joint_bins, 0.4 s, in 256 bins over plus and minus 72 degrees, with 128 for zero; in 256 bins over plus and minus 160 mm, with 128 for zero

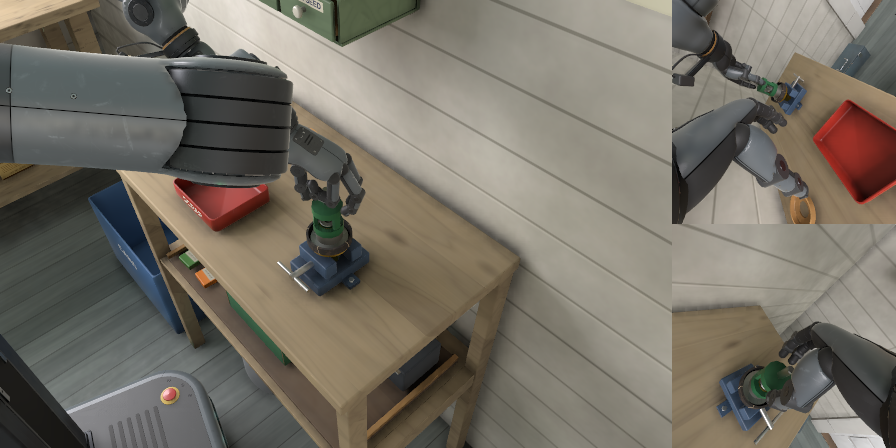R joints 75 44 -105 112 45 -88 143, 519 -103 165, 0 0 -100, 70 -72 0, 53, tips 17 13 123, 27 82 124, 6 82 124, -13 40 66. L joints 19 72 -47 112 -101 33 127, 445 153 167, 33 7 -94, -20 98 0, 88, tips 17 5 124, 28 -99 125, 6 -99 125, -13 -40 67. Torso joints 808. Base. Camera 283 -704 788, 26 63 -73, 91 -42 -4

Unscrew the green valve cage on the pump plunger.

124 118 135 115 144 115 148 145 128 128 128 128 128 128 128 129 128 128 128 128 128 128 128 128 129 128 128 233 128 128 128 128 128 128 128 128 128 128 128 128 127 128 128 128
